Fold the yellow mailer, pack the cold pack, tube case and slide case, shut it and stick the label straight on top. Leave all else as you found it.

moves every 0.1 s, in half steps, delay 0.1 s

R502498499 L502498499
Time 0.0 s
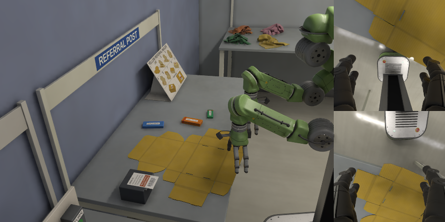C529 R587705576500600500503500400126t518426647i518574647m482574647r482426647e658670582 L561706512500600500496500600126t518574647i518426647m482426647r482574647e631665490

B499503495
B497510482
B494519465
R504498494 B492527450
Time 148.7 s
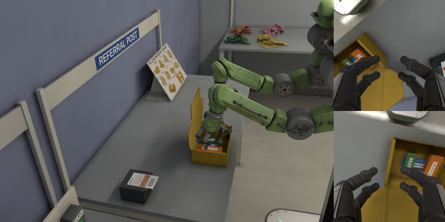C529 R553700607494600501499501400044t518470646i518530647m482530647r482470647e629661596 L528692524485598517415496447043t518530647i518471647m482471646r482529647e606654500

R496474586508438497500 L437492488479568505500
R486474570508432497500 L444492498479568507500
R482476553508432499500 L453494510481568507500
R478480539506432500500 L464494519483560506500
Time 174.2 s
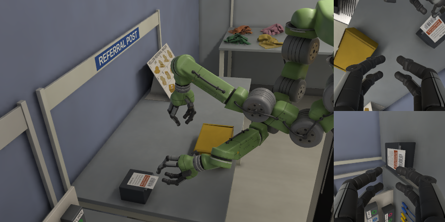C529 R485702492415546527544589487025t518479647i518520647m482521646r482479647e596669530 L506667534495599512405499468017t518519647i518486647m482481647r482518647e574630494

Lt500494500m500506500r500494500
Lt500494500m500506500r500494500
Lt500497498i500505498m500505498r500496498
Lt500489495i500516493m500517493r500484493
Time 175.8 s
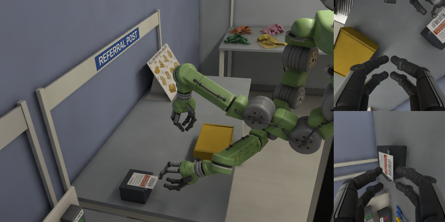C529 R485712494415546527544589487025t518479647i518520647m482521646r482479647e596679529 L506677535495599511405499468003t518509646i518491647m482491647r482509647e574641494

hold
hold
hold
R497508503i500499500m500499500r500501500 L503498501
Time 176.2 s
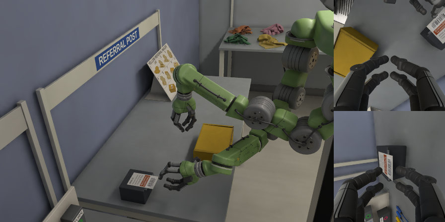C529 R485712494415546527544589487025t518479647i518520647m482521646r482479647e596679529 L506677535495599511405499468003t518509646i518491647m482491647r482509647e574640494

R491518505
R483526506
R475532509t500501499
R466524512
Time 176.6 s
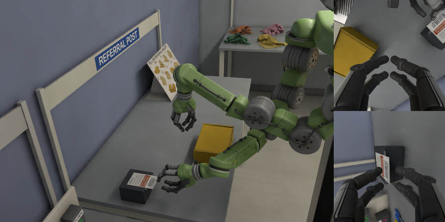C529 R481718495415545527543589487024t518480647i518520646m482520646r482480647e593678528 L507677535495599511405499468003t518509646i518491647m482491647r482509647e574640494

R462514513
R468504511
R477500508
R489498504
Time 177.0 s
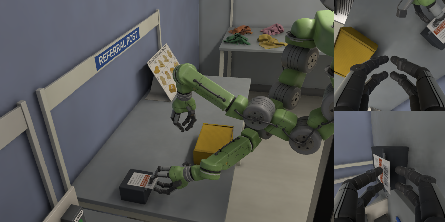C529 R474720498415546527543589487023t518480646i518520646m482520646r482480647e587675527 L506677535495599511405499468003t518509646i518491647m482491647r482509647e574640494

hold
hold
Rt500502500i500498500m500498500r500503500
Rt500504500i500495500m500495500r500505500
R503498501r500505500
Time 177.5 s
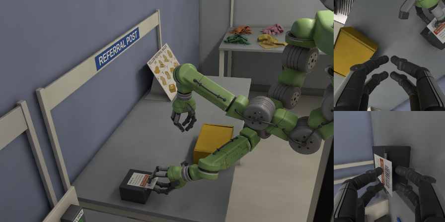C529 R473720498415546527543589487021t518482646i518519646m482519646r482482647e586675527 L507677535495599511405499468003t518509646i518491647m482491647r482509647e574640494

Rt500504500i500495500m500495500r500505500
Rt500504500i500496500m500495500r500504500
Rt500502501i500499500m500499500r500501500
Rt500503499i500494498m500495498r500506498
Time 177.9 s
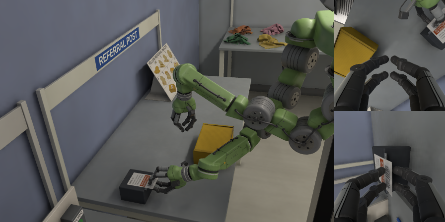C529 R473720498415546527544589487010t518487646i518513647m482513647r482487647e586675527 L506677535495599511405499468003t518509646i518491647m482491647r482509647e574640494

Rt500501500i500498500m500499500r500501500
Rt500503499i500496499m500496499r500505499
Rt500501501i500500501m500500501r500501501
Rt500504501i500497501m500497501r500504501
Ri500497501m500497501r500504501
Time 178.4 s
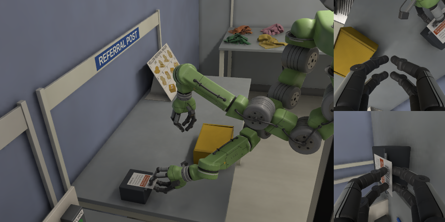C529 R473720498415546527543589487004t518490647i518510647m482510646r482491647e586675527 L506677535495599511405499468003t518509646i518491647m482491647r482509647e574640494

Rt500505500i500495500m500495500r500500499
Rt500502499i500498499m500498499r500503499
Rt500505497i500493496m500493496r500509496
Rt500509495i500488494m500488494r500515494
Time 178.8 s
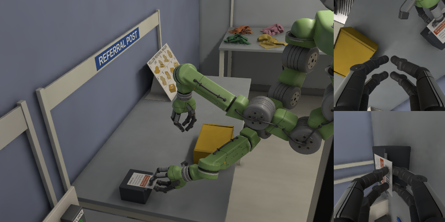C529 R473720498415545527543589487000t518492647i518507647m482507646r482492647e586675527 L506677535495599511405499468003t518509646i518491647m482491647r482509647e574640494

Rt500511495i500486493m500486493r500517492
hold
hold
Rr500515493
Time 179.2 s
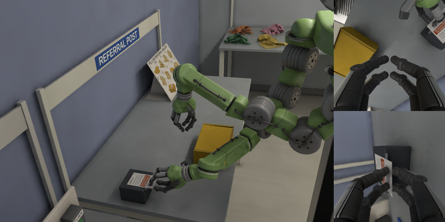C529 R473720498415545527543589487000t518494646i518506646m482507646r482494646e586675527 L506677535495599511405499468003t518509646i518491647m482491647r482509647e574640494

hold
R506496500
R518462496
R535432496500500500500
R563430518496498508500
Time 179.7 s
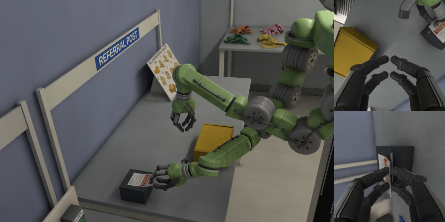C529 R476713497415546527544589487000t518494646i518505646m482506646r482494646e590676529 L506677535495599511405499468003t518509646i518491647m482491647r482509647e574640494

R581444550494498515500
R586468572496500514500
R585482581496502512500
R583488586498502511500
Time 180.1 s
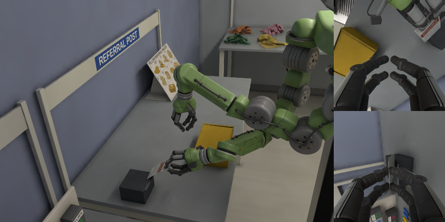C529 R494705511411539524536592483000t518494646i518505646m482506646r482494646e609687544 L507677536495599511405499468003t518509646i518491647m482491647r482509647e574640494

R583488586499500511500
R584486583499500511500
R586484582501502510500
R588484582501502510500
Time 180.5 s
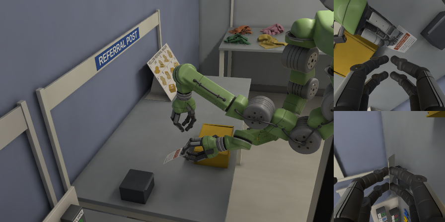C529 R512702529408533523530594483000t518494646i518505646m482506646r482494646e630691561 L506677536495599511405499468003t518509646i518491647m482491647r482509647e574640494

R588486582503502508500 L505500502500502500500
R585486581504502505500 L512506517497512499500
R587486580 L523516536495522498500
R589488579503500501500 L539526563494530496500
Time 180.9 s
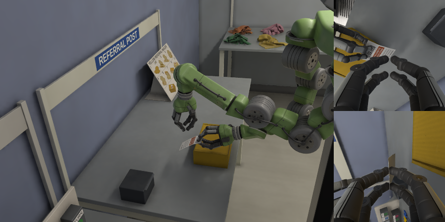C529 R531699546408530524527595484000t518494646i518505646m482506646r482494646e651687576 L509679540497600509403499476003t518509646i518491647m482491647r482510647e574640496

R589490579506500498500 L552536584494534496500
R591492579506502494500 L557536592494534496500
R586498576506502485500 L557538592494534496500
R561504559503502478500 L557538592494534496500
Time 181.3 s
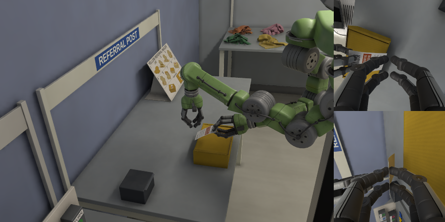C529 R550698564410535524533594487000t518494646i518505646m482506645r482494646e673676586 L521687559503600504400503502003t518510646i518491647m482491647r482510647e577640508

R532506538500500477500 L555536587494534496500
R512504515501500485500 L544528567495532498500
Re502540487 L530520545497526497500e504496537
Re498540494 L514510523499516498500e501502521
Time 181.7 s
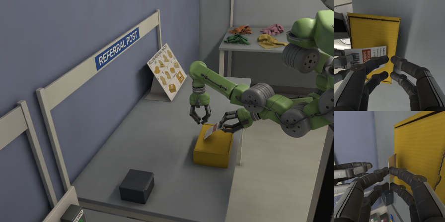C529 R554700569414545525543589488000t518494646i518505646m482506646r482494646e679674582 L530694575506600498403507525003t518509646i518491647m482491647r482510647e578638519

R502498499500500500500
hold
L503496497
hold
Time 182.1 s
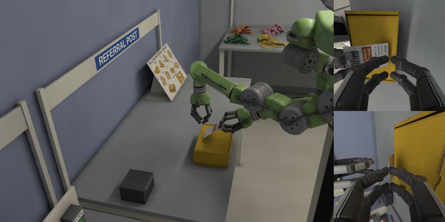C529 R554700569414545525544589487000t518494646i518505646m482506646r482494646e679674581 L531694576507600498404507528003t518509646i518491647m482491647r482510647e578639520

hold
R501500496 L499500496
R500498494 L498498494
hold
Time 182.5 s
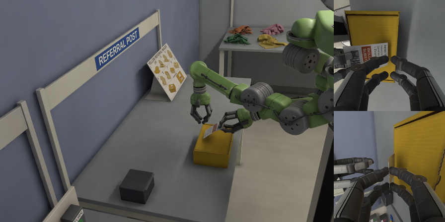C529 R554700569414545525544589487000t518494646i518505646m482506645r482494646e679675582 L530694575506600498404507528003t518509646i518491647m482491647r482510647e578639519

hold
Re501538496
Ri500489495m500489495e501538496
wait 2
R497506499 L506506498
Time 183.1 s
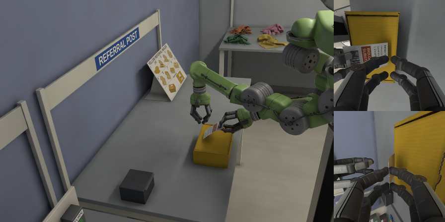C529 R554700569414545525544589487000t518494646i518506646m482506646r482494646e679675582 L530694575506600498404507528003t518509646i518491647m482491647r482510647e578639519

R494514500500502500500e495520491 L511514496e502504499
R494522500e496516495 L516522492e511522494
R496526499502502499500 L520530491
R499526498500502494500 L523538492
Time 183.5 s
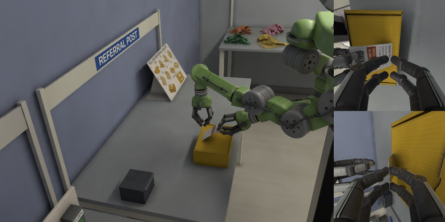C529 R552704569415545526544589487000t518494646i518506646m482506646r482494646e677677580 L533699574506600498404507528003t518509646i518491647m482491647r482510647e580643518

R503526497496500489500 L527548493
R507526495495500487500 L527550493
R508526497497500486500 L523550492
R506520498496500489500 L516540492
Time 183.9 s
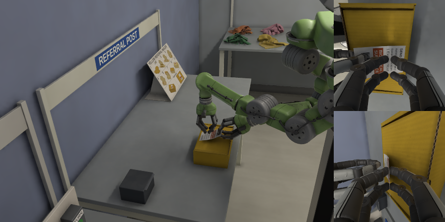C529 R553711569420554525552584485000t518494646i518506646m482506646r482494646e676678578 L538710573506600498404507528003t518509646i518491647m482491647r482510647e584652516

R505512496497500492500 L511532494
R503506497 L506534498
R501502497499500498500t500507496i500491496m500491496r500511494 L504538499
R501496497t500502499i500497499m500497499r500504499 L502530495
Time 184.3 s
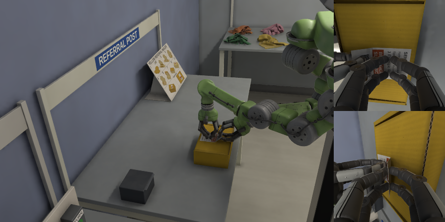C529 R553713569422557524555582484000t518494646i518506646m482506646r482494646e676678577 L539716573506600499404506528002t519508646i518491646m482491646r482508646e585656515

Rt500499500i500500499m500501500r500499500 L504528494
R502492499t500499500i500501500r500498500
Rt500498500i500501499m500501499r500497500 Lt500502502m500499501r500502501
R499494498t500498500i500501500m500500499r500496500 Lt500503502
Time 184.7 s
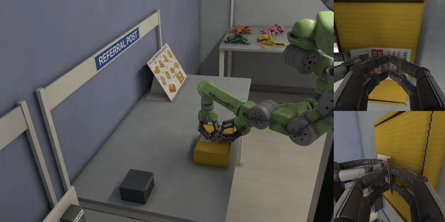C529 R554713569422557524555582484000t518492646i518508646m482510647r482494646e676678576 L539716573506600499404506528001t519508645i518491646m482491646r482508646e585656515

R499494498t500494500i500505500m500504499r500491501 Lr500503502
R501494497t500494500i500506500m500505499r500489501
R503494497i500506500m500504498r500487501 Lt500504503r500504502
R506496498m500502498r500487502 Li500499501
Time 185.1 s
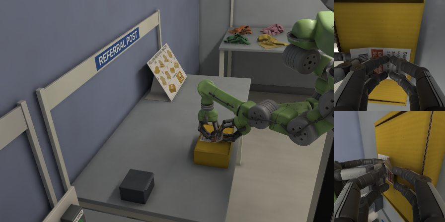C529 R554712569422557524555582484013t518486646i518515647m482518648r482490645e676678577 L539716573506600499404506528000t519507646i518492646m482490646r482507646e585655515

R509496497i500502500r500488502 Lt500505503i500498501r500505502
R513496495m500498497 Lt499507503
R515496495m500496497r500493502 Lr500506502
R517496494i500499499m500495497 Lt499508503i500498501
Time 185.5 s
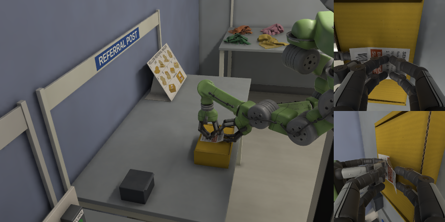C529 R555712568421557525554582484016t518486646i518517647m482520648r482482646e676677579 L539716573506600498404506528000t519506646i518491646m482490647r482508646e585655515

R517496494i500498500m500494497r500497502 Lt499509504i500498501m500501501
R517498494i500498500m500497500r500503500 Lt500510504r500507503
R515500495m500499501r500506499
R517500494r500506499 Lt500510504i500497501
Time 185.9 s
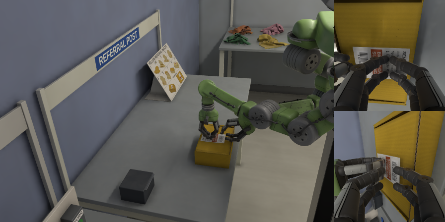C529 R560711567422557524555582484014t518486646i518515647m482515646r482481647e678675584 L540716573505600499404505528000t518507646i518491646m482491647r482509646e585656515

R517500494m500500501 Lt500511504
R509500497 Lr500507503
Lt499512504
hold
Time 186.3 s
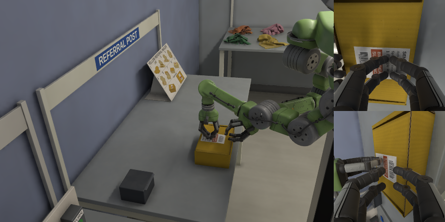C529 R563711566422557524555582484013t518486646i518515647m482515647r482485647e678674589 L540716573505600499404505527001t518507646i518491647m482491647r482509646e585656515

Lt500512504
Lt500513504r500507503
Lm500499500
R494502502 Lt500513505r500507504
R492502503 Lm500498500
Lt500513505r500508504
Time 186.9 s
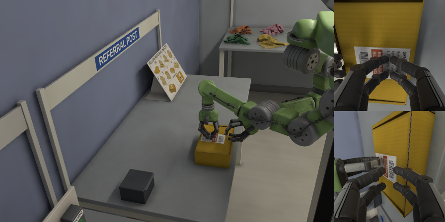C529 R562711566422557524555582484013t518486646i518515647m482515647r482485647e678675588 L539716573505600499404505527002t518508646i518491646m482491647r482509646e585656515

R496502499 Lt499514505m500499500
hold
Lm500501500
R501500502t500498500i500501500m500501500r500499500 L502524493t500517505i500495501m500499500r500511504
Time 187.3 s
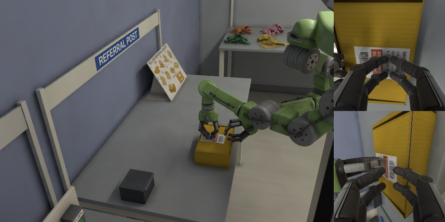C529 R562711566422557524555582484013t518486646i518515647m482515647r482485647e678675587 L539716573505600499404505527002t518508646i518490647m482490647r482509646e585656515

R512500511500508500500 L500504494t500518505
R526496525500518500500 L506484492r500512504
R531490546500528500500 L529484486i500501500m500499500
R533484565502538499500 L555494481t500499500r500497499
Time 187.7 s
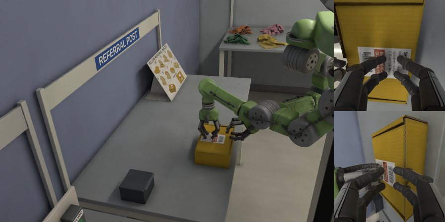C529 R566710573425557533553582477016t518484646i518516647m482516647r482484647e679674592 L542714572506600498404507527023t518525651i518486647m482489647r482520650e587657513

R530480574502542499500 L547514484t500489497i500502499r500493497
R525480578500542500500t500497500i500503500m500503500r500497500 L521530493t500487496r500492497
R518480583500542500500t500492500i500509500m500509500r500491500 L505526496
R514482582502540499500t500492500i500509500m500509500 L505518496t500494498
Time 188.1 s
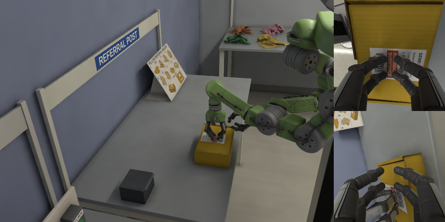C529 R572706590439558554543582462023t518480646i518519647m482519647r482481647e684674578 L547716571505600499404505528009t518514647i518488646m482489647r482512647e591661511

R511486568502532499500 L505500496t500498499i500501499m500502499r500497499
R508490548502524499500t500503500i500496500m500496500r500505500 L509482495t500496498i500507497m500507497r500492497
R506494523i500495500m500495500r500506500 L530480490t500500501i500500501m500499500r500501500
R504496505501504502500t500504500i500495500m500495500 L552492484t500501501i500498501m500498501
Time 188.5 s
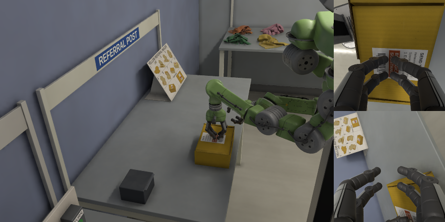C529 R574704602449558564537582455029t518478646i518522647m482522647r482478647e682677566 L549714570506600498404506528002t518510645i518492645m482492645r482508645e592660511

Rt500504500i500495500m500495500r500504500e493530498 L542516486
Rt500502500i500499500m500499500r500501500e492530501 L514532493r500502501
Rt500503499i500494498m500494498r500507498 L502526499
Rt500501500i500498500m500498500r500502500 Lr500501501
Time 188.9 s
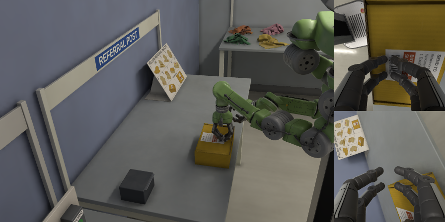C529 R574703602449557565535582455019t518482646i518517646m482517646r482483647e682680566 L555716568505600499404506528005t519509645i518488646m482489646r482510645e596664507

Rt500502500i500497499m500496499r500504499 Lt500503502
Rt500505499i500493498m500492498r500507498 Lt500504502r500503502
Rt501500500i500499500m500499500r500501500 Lt500505503r500504502
Rt500500501i500502501m500503501r500497501 Lt500506503
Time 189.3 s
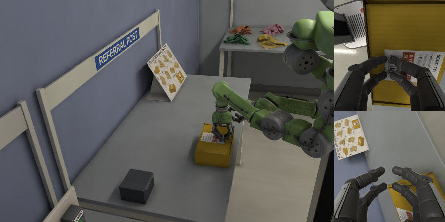C529 R574704602449557565535582455010t518486646i518512645m482511645r482489645e682680566 L555716568505600499404506527004t519508645i518488646m482489647r482509645e596664507

R502500499i500504502 Lr500505503
R502498499 Lt499507503r500506503
Rr500498500 Lt499507504
Lt499507504r500506503
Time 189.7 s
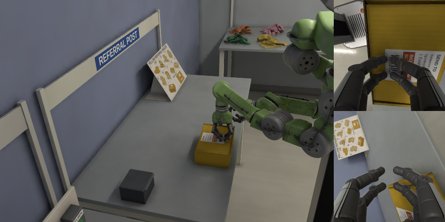C529 R575703602449557565535582455015t518484647i518515647m482515646r482485646e682679566 L555716568505600499404506527005t519509646i518488646m482489647r482510646e596664507

Lt499508504r500507503
hold
L501506497t499514503i500496500m500495500r500512502
L501488497t499515503r500513502
L494462487t499514502m500496500r500512502
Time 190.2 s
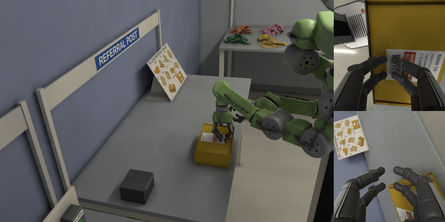C529 R575704602449557565535582455015t518484647i518515647m482515646r482484646e682680566 L556715568506600498404506528017t518519648i518486646m482486647r482518648e596663507

L484434472t500503500r500501500
L481424456t501499498i500495500m500495500r500500499
L479426446t501502498i500490500m500490500r500504498
Re500502500 L480436450e494450477
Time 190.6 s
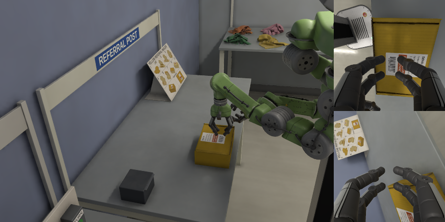C529 R574703602449557565536582455015t518484647i518515647m482515646r482484646e682679566 L551700560506600499404506528026t518523647i518481646m482480647r482522647e595656503

Re501502502 L482450462e496450482
R502500499e500502500 L490470476m500498500e498464488
Re498506501 L496488489
hold
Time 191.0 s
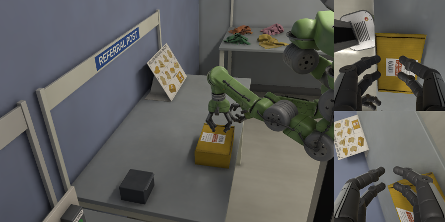C529 R574704602449557565536582455015t518484647i518515647m482515646r482484646e682680566 L549693554506600498404507528035t519526647i518475646m482475647r482526646e595648500

hold
hold
hold
hold
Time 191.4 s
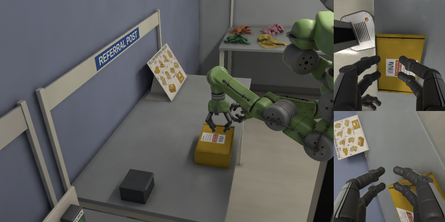C529 R574704602449557565536582455015t518484647i518515647m482515646r482484646e682680566 L549693554506600498404507528035t519526647i518475646m482475647r482526646e595648500

hold
hold
hold
hold
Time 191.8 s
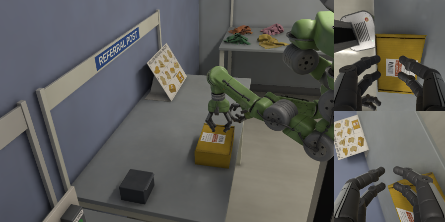C529 R574704602449557565536582455015t518484647i518515647m482515646r482484646e682680566 L549693554506600498404507528035t519526647i518475646m482475647r482526646e595648500

done
